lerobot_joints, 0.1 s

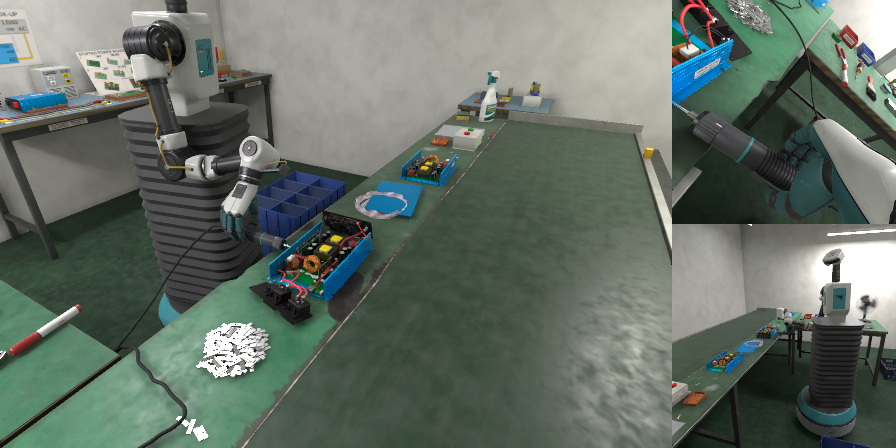R joints 8 8 99 -27 -109 93, 373 -369 22, 1 7 -100, -21 -98 -7, 33, tips 15 18 125, 22 66 126, 5 67 126, -12 67 121, -27 64 109. Torso joints 330. Base. Camera 864 -1184 556, -25 84 -48, 96 28 0
{"j1.pos": 8.0, "j2.pos": 7.6, "j3.pos": 99.0, "j4.pos": -26.5, "j5.pos": -109.0, "j6.pos": 93.3, "grip.pos": 34, "thumb_x.pos": 14.8, "thumb_y.pos": 18.4, "thumb_z.pos": 124.7, "index_x.pos": 22.1, "index_y.pos": 66.0, "index_z.pos": 125.6, "middle_x.pos": 4.5, "middle_y.pos": 66.6, "middle_z.pos": 125.6, "ring_x.pos": -12.2, "ring_y.pos": 67.3, "ring_z.pos": 121.2, "little_x.pos": -27.4, "little_y.pos": 63.6, "little_z.pos": 109.1, "t1.pos": 330.1, "forward.pos": 0.0, "left.pos": 0.0, "turn_left.pos": 0.0}

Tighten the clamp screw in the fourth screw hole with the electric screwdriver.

{"j1.pos": 7.6, "j2.pos": 7.7, "j3.pos": 99.6, "j4.pos": -26.5, "j5.pos": -109.4, "j6.pos": 93.2, "grip.pos": 19, "thumb_x.pos": 15.4, "thumb_y.pos": 49.4, "thumb_z.pos": 116.3, "index_x.pos": 21.2, "index_y.pos": 52.0, "index_z.pos": 121.4, "middle_x.pos": 4.5, "middle_y.pos": 59.6, "middle_z.pos": 122.9, "ring_x.pos": -12.0, "ring_y.pos": 63.8, "ring_z.pos": 120.2, "little_x.pos": -27.2, "little_y.pos": 60.8, "little_z.pos": 108.6, "t1.pos": 330.2, "forward.pos": -0.1, "left.pos": -0.2, "turn_left.pos": 0.0}
